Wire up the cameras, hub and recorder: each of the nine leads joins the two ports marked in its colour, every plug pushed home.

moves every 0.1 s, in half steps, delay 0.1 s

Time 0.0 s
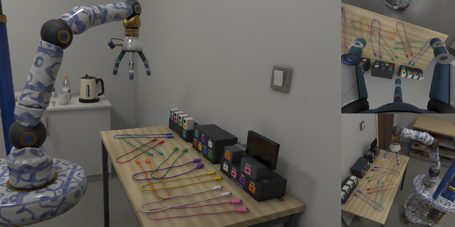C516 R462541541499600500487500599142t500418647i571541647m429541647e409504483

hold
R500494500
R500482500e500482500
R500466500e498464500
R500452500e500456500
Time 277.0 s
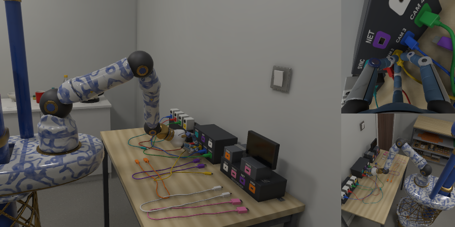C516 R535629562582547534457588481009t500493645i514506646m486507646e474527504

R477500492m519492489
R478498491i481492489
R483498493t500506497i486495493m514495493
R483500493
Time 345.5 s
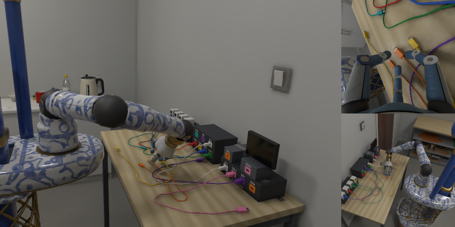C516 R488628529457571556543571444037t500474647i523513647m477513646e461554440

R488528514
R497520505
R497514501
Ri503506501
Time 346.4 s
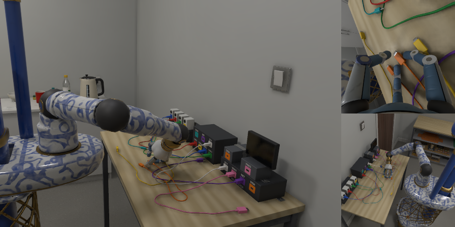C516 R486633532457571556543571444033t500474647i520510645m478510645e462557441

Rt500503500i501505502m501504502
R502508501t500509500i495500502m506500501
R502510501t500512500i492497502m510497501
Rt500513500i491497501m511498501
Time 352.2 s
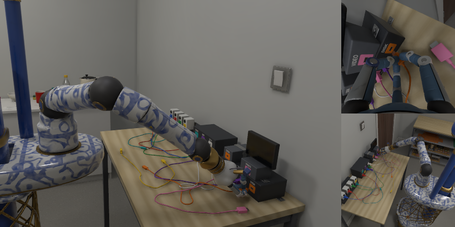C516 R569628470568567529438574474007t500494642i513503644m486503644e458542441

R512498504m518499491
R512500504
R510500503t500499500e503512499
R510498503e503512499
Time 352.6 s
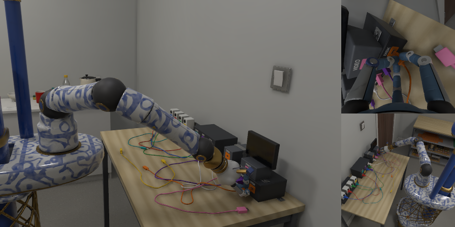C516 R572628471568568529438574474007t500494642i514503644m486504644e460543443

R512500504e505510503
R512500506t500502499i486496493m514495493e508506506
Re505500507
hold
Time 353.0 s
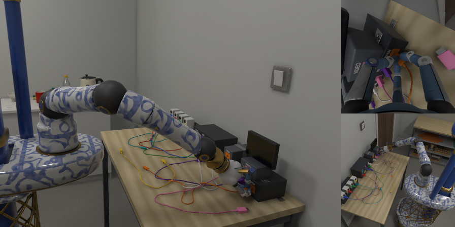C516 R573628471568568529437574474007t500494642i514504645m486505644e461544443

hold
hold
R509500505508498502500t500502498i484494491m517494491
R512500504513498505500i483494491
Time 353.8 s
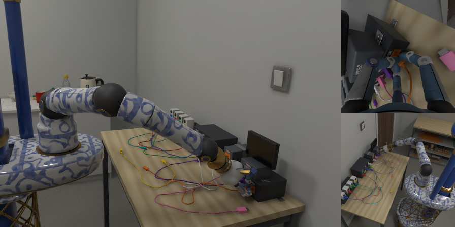C516 R574628471568568529438574473006t500496640i513504644m486504644e462544444

R507500504496500498500
R507500504509500505500
R508502502510500503500
hold
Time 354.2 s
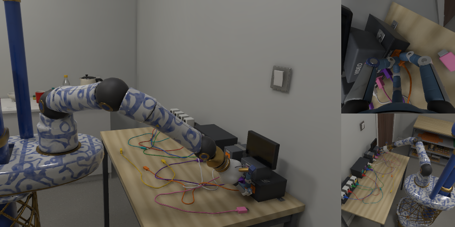C516 R574628471568568528438574473006t500496640i513504644m486504644e462543445

Rm519496491
hold
Ri482494490m520495490
R507502504
R508502506m520495489
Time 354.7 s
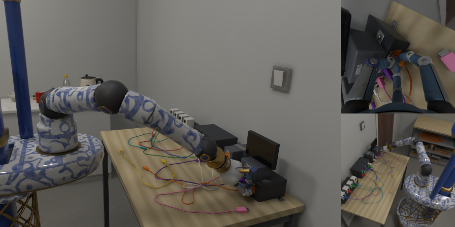C516 R574628471568567529438574474006t500496640i513504644m486504644e462544444

hold
hold
R503502504i490497496m511497496
R497500501t500501500i499500500m500500501
R497500501t500499500i500501500m499501500
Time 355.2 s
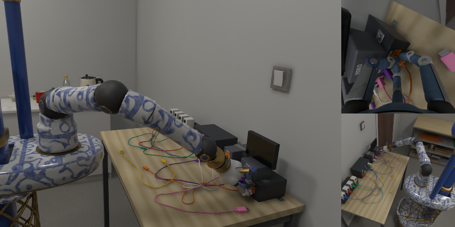C516 R574628472568567529438574474006t500496640i514504645m486504644e462544444

Rt500498500i501501500m499501500
R497502501t500497500i501501499m498501499
Rt500497500i501502499m498502500
R496500500t500489503i505506501m494505501
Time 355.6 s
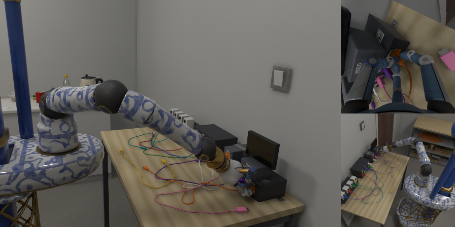C516 R574628472568567529438574474011t500494641i516504645m484505644e461544444

R494498499t500486505i506508502m496506502
R489494494t500487505i506508502
R483488493t500491503i502503501
R478474491m499502501
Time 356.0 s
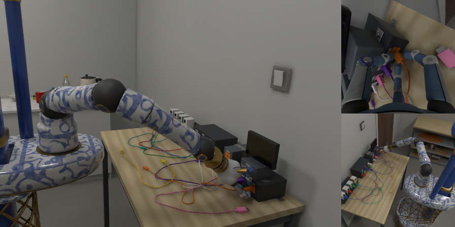C516 R572627471568567529438574474029t500480645i522512646m480511646e460543443

R477464488500502500500t500497501
R478468486
R480476478501504503500t500496500i501501500m497502500
R471472460501510503500t500497500
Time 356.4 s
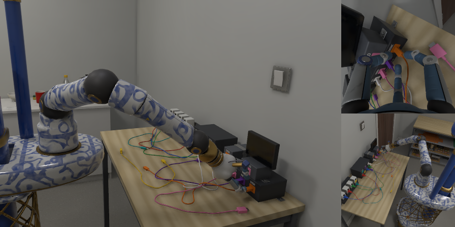C516 R567621468569567528438574474032t500476647i522512646m479512647e455536441

R459470445498514504500
R451486438498514504500i501501500
R451512438500514504500
R461532446500514504500
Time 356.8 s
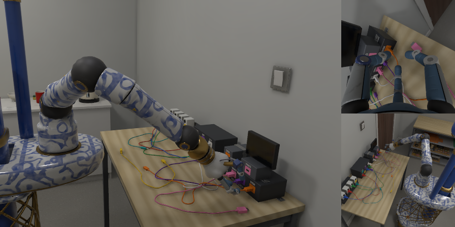C516 R558617456570569521434573480037t500474646i523513646m477513647e448528439

R471538460498510504500
R480534474499506502500
R488522485499504502500
R495510493
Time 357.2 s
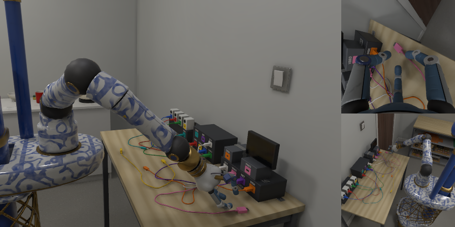C516 R552624448569570516432571485037t500474646i523513646m477513647e444529435

hold
hold
hold
R517506507
R535512511
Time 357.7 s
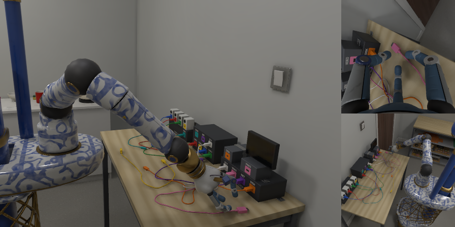C516 R552625447569571515431571485037t500474646i523513646m477513647e445529435

R549518514
R553522514
R537528511
R517528507
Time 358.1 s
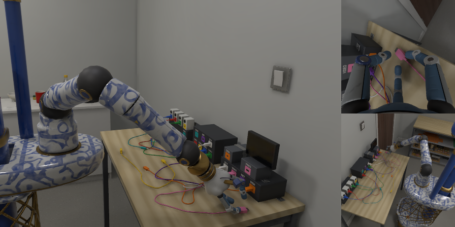C516 R561629450569571515431571485037t500474646i523513646m477513647e453535439

R506518501
R503510499
hold
R499504502
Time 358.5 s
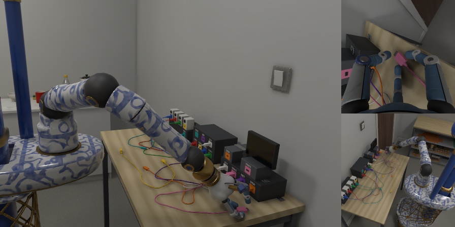C516 R564633451569571515431571485037t500474646i523513646m477512646e455539440

hold
Ri500501501m500502501
hold
R500504500m500503501
R499506502t500502500i498500500m502501500
R499508502t500508500i493497500m507498500
Rt500511500i489495500m510496500
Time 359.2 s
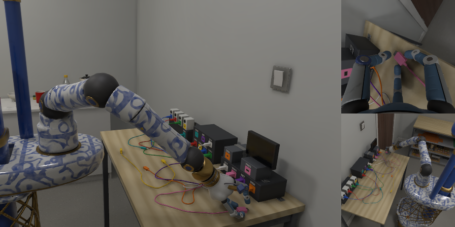C516 R564634451569571515431571485034t500475646i523511646m478511646e455539440

R500508500t500512500i489496500m510496501
Rt500502499i497500499m503500499
Rt500503497i492498495m508499496
R502504501t500507495i485495491m515495491
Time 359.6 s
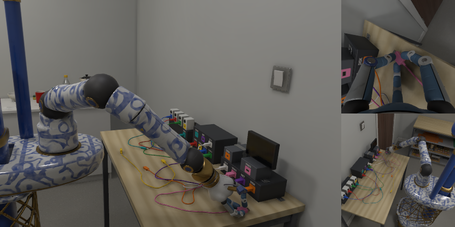C516 R564635451569571515431571485018t500484645i517506646m483506646e456540439

Rt500511493i481492488m519493489
Rt500509495i482493490
R500496500t500504498
R500488500t500501500i482496491
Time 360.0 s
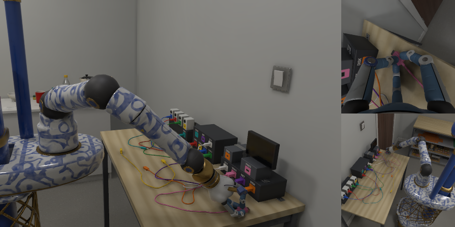C516 R564635451569571515431571485010t500493640i516503644m484503644e456540439

R500476500
R499466502i481496491
R499462502
R500468500
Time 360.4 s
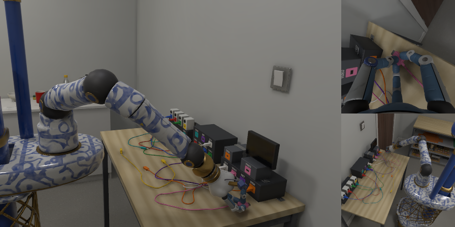C516 R564629451569571515431571485010t500493641i516503644m484503644e455536440

R501482498
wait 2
Rm518497491
R499498502
R495490509
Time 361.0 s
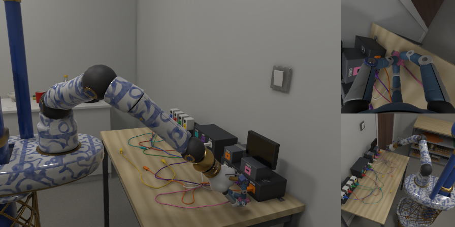C516 R564626451569571515431571485010t500493641i516503644m484503644e454534441

R492482520501496498500i481497490
R483468541501490498500
R477456560502484496500
R474452576502482496500m519497490
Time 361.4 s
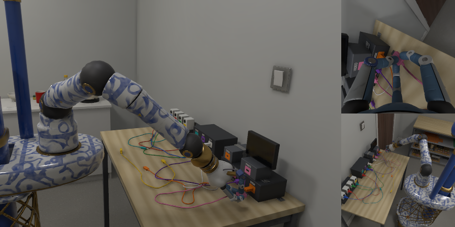C516 R562622456569570518432571483010t500493641i516503644m484503644e452530441

R477458578502482496500e481472501
R494474567501484498500e495488504
R512488551501488498500e513504509
R527502534i480497490e523514512
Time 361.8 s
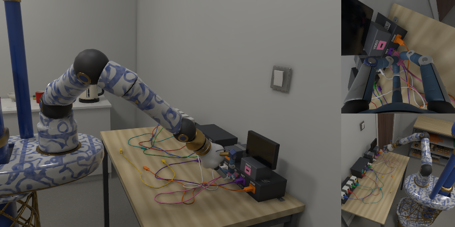C516 R558613472568568527437573475010t500493641i516503644m484503644e449523443

R534510522
R527508514
R515504506
R506500501i480498490
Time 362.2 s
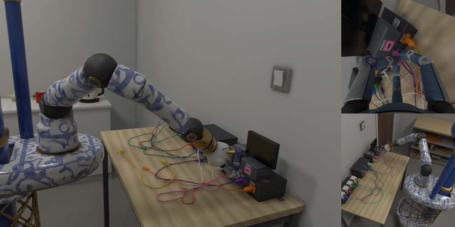C516 R564614477568568529438574474010t500493641i516503644m484503644e454526446

R504500502
hold
Rm520498490
hold
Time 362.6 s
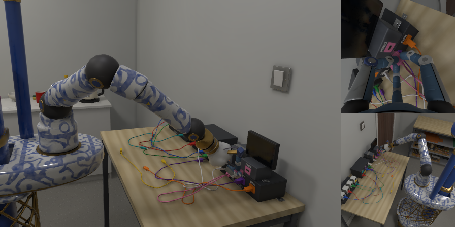C516 R565615478568568529438574474010t500493641i515504644m484503644e455527446

hold
R504498500499498502500
R510498503
R512500504501498503500
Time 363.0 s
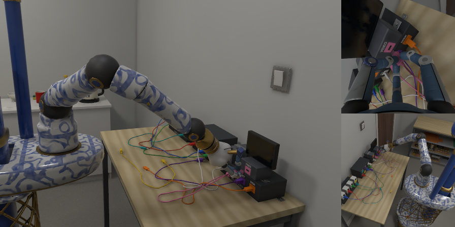C516 R565615478567568529437573473010t500493641i515504644m484503644e455527446

R512500502500498504500t500500501
R512498504499498502500
R512498506
R511500506
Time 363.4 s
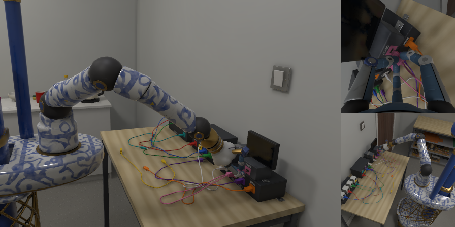C516 R568615478565570530436572472010t500493641i515504644m484503644e457529447

R510500503t500500499
R512500504i479497489
R512500506t500499500
Rt500501499i482494491m517494491
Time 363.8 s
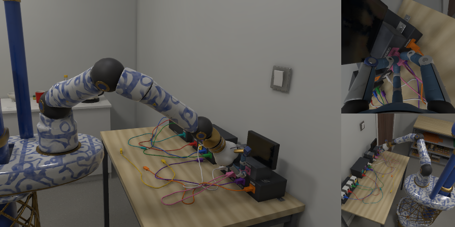C516 R569615479565570530436572472010t500493640i515505644m484505644e459530448

Ri483493491
hold
hold
hold
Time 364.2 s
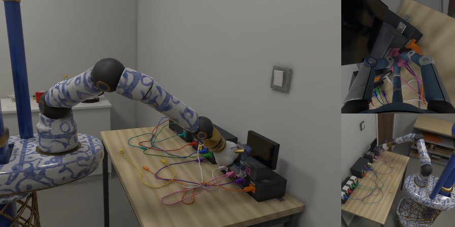C516 R569615479565570529436572472010t500494640i516505644m484505644e459530449

R509500505508500502500t500502499i480493489m519493490
R512500504513500505500
R511500506504500502500t500502499
R510500507489500494500m520493489
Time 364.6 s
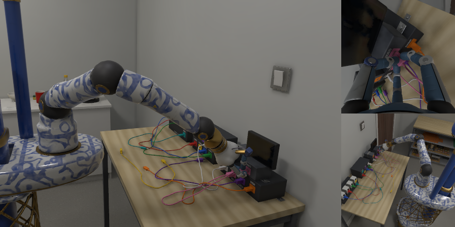C516 R570614479564570533435572475009t500495639i515505644m484505644e459532447

R509500509482500491500
R509500509484500492500
R511500506497500496500
R511500506510500503500i480492489
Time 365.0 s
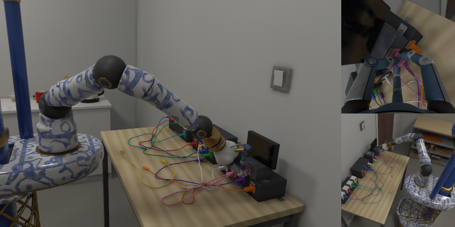C516 R570615479567570526438571468009t500495639i515505644m484505644e460527452

R512502504510500503500t500501500
hold
hold
R511502508
